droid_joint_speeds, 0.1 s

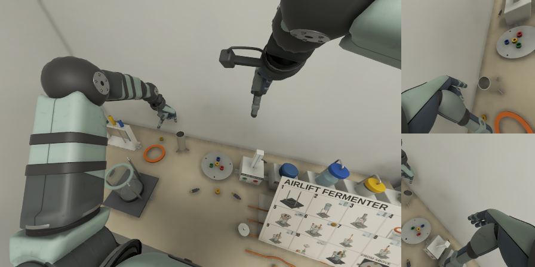R joints 158 8 68 88 74 -31 -12, 457 -23 512, 0 0 -100, 100 0 0, 81, tips 13 -10 103, 18 89 104, 3 90 105, -11 90 102. L joints 133 15 -8 81 -11 -32 -41, 586 322 231, -18 19 -96, -85 46 25, 61, tips 12 11 103, 13 -89 104, 5 -36 64, -8 -34 55. Torso joints 744. Base. Camera 131 23 717, 65 19 -73, 28 -96 0

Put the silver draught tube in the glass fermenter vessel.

[0.00, 0.00, 0.00, 0.00, 0.00, 0.00, 0.00, 0.00, 0.000, 0.000, 0.000, 0.000, 0.000, 0.000, 0.000, 0.000, 0.000, 0.000, 0.000, 0.000, -0.04, 0.00, 0.01, -0.03, 0.00, 0.01, 0.01, 0.25, -0.001, -0.010, 0.003, -0.009, 0.012, 0.006, 0.000, 0.000, 0.000, 0.000, 0.000, 0.000, 0.000, 0.000, 0.000, 0.00]
